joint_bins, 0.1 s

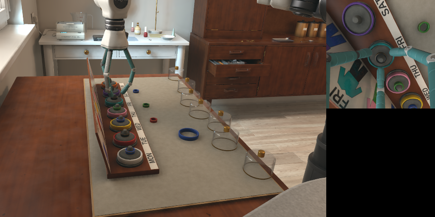R joints 109 61 -117 68 -79 78 83, 614 -468 69, 1 0 -100, -20 98 0, 38, tips 0 -25 199, 22 13 199, -22 13 200. Torso joints 270. Base. Camera 1024 429 438, -52 -76 -40, -84 54 6

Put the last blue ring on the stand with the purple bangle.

132 139 128 136 124 131 126 55 128 128 128 128 128 128 128 128 128 128 128 128 128
